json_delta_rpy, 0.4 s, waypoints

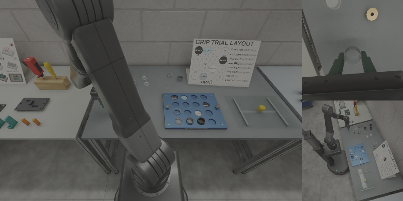R 385 237 85, 0 1 -100, 0 -100 -1, 38. Base. Head 0 49. Camera -91 1 670, 66 0 -75, 0 -100 0

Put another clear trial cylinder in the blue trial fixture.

{"arm": {"position": {"x": -16.5, "y": -150.9, "z": 3.0}, "rotation": {"roll": -0.3, "pitch": 0.0, "yaw": 0.0}, "grip": 0.31}, "base": {"forward": 0.0, "left": -0.1, "turn_left": 0.0}, "head": {"pan": -0.1, "tilt": 0.0}}
